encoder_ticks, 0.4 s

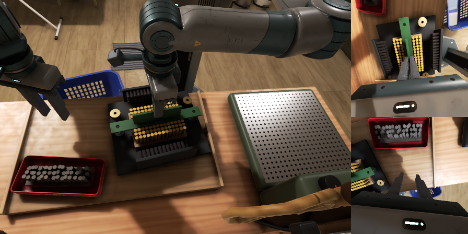R joints 100 56 -92 99 -84 95 -128, 603 -375 114, 0 0 -100, -16 -99 0, 43. L joints 98 3 -89 85 98 -92 10, 578 -104 120, 0 0 -100, -95 -31 0, 5. Torso joints 695. Base. Camera 886 -91 590, -53 7 -85, -3 99 10
3185,2690,996,3178,1096,3125,594,43,3168,2078,1037,3013,3162,998,2166,5,695,0,0,2048

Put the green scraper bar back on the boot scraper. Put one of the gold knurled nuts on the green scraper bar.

3185,2690,996,3178,1096,3125,594,43,3164,2079,1035,3016,3158,1001,2168,0,695,0,0,2048
